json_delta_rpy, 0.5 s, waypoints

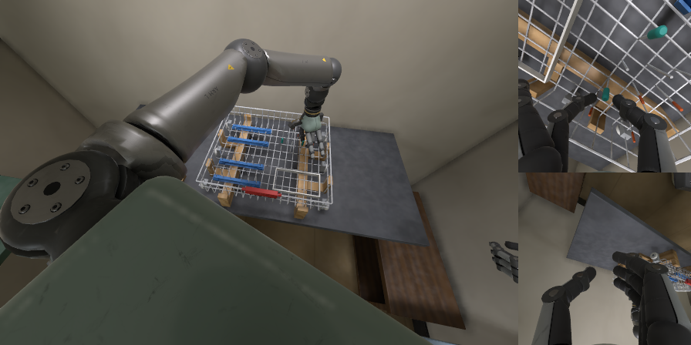R 494 -451 266, 46 45 -77, -81 57 -16, 25, tips 0 -22 145, 23 20 147, 0 21 146, -23 20 147. L 665 144 151, -6 -8 -99, 62 78 -10, 23, tips 0 21 145, 23 -102 129, 0 -19 147, -23 -103 129. Base. Camera 114 34 733, 45 29 -85, 54 -84 0

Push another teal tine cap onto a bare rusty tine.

{"right": {"position": {"x": -0.2, "y": 0.0, "z": 0.1}, "thumb": {"thumb_x": 0.0, "thumb_y": 0.1, "thumb_z": 0.1}, "index": {"index_x": 0.0, "index_y": 0.8, "index_z": -0.1}, "middle": {"middle_x": 0.0, "middle_y": -0.2, "middle_z": 0.1}, "ring": {"ring_x": 0.0, "ring_y": 0.1, "ring_z": 0.1}}, "left": {"position": {"x": -6.9, "y": 3.1, "z": 6.5}, "thumb": {"thumb_x": 0.0, "thumb_y": -0.2, "thumb_z": 0.0}, "index": {"index_x": 0.0, "index_y": 0.1, "index_z": 0.0}, "middle": {"middle_x": 0.0, "middle_y": -0.3, "middle_z": -0.3}, "ring": {"ring_x": 0.0, "ring_y": 0.7, "ring_z": 0.0}}}
